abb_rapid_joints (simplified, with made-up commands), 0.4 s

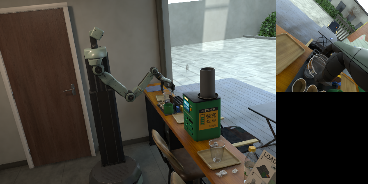R joints -93 34 101 -2 -98 1, 40 651 158, 2 1 -100, 0 100 1, 78, tips 19 9 149, 31 106 150, 8 106 150, -14 51 69. Torso joints 672. Base. Camera 2159 26 881, -94 14 -31, 18 98 -11
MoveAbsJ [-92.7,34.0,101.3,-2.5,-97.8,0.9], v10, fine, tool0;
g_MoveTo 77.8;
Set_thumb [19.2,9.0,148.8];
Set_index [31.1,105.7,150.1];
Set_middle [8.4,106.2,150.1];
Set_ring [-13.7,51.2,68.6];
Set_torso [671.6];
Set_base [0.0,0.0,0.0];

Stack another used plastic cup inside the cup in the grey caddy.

MoveAbsJ [-92.7,33.9,101.6,-2.5,-97.8,1.0], v10, fine, tool0;
g_MoveTo 81.0;
Set_thumb [19.3,6.8,148.7];
Set_index [31.2,107.3,150.1];
Set_middle [8.4,107.6,150.2];
Set_ring [-13.7,50.7,67.9];
